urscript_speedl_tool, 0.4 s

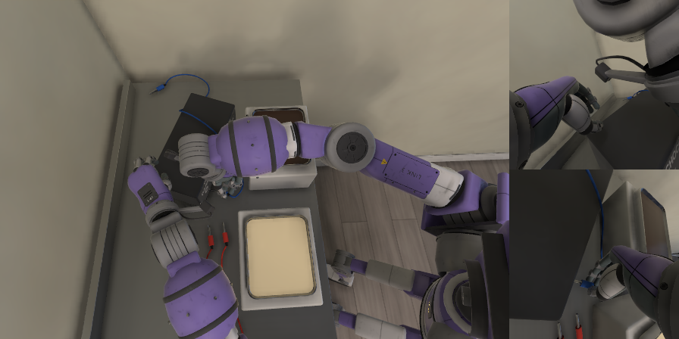R -57 691 214, -2 89 -46, 56 39 73, 6, tips 13 36 124, 25 56 126, 6 57 125, -10 43 56. L -216 602 238, -16 80 58, 62 54 -57, 24, tips 15 -27 125, 24 -66 125, 6 -66 125, -10 -40 67. Base. Camera 749, 3 93 38, 100 -3 0

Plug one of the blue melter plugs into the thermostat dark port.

speedl(in_tool([0.007, 0.001, 0.004, 0.00, 0.04, -0.04]), a=5) # right
rq_move(255) # right
set_thumb([0.000, 0.000, 0.000]) # right
set_index([0.000, 0.000, 0.000]) # right
set_middle([0.000, 0.000, 0.000]) # right
set_ring([0.000, 0.000, 0.000]) # right
speedl(in_tool([-0.005, 0.012, 0.019, 0.05, 0.33, 0.03]), a=5) # left
rq_move(207) # left
set_thumb([0.000, -0.006, 0.000]) # left
set_index([0.000, 0.002, -0.001]) # left
set_middle([0.000, 0.004, -0.001]) # left
set_ring([0.000, 0.000, 0.000]) # left
set_base([0.000, 0.000, 0.000])
